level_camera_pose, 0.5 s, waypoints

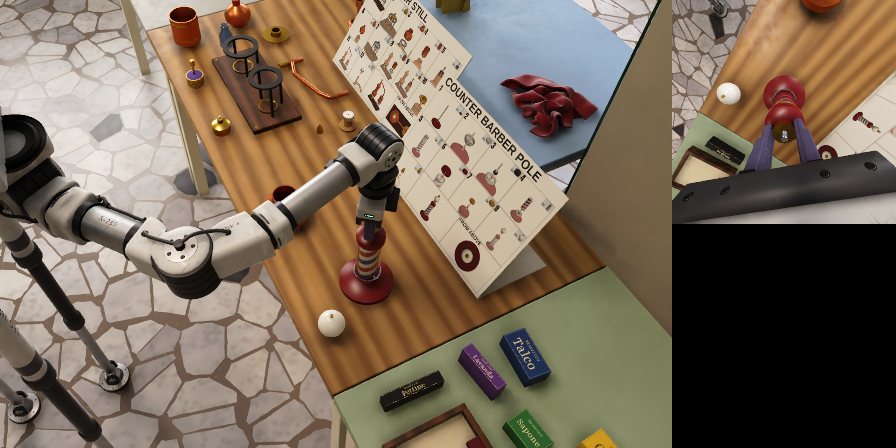R 86 976 725, 0 100 0, 22 0 98, 28. Base. Camera 1180, 1 80 60, 100 -2 0
R521744431500600500522500598028 B500500500

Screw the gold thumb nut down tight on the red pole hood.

R522744431500600500599500514001
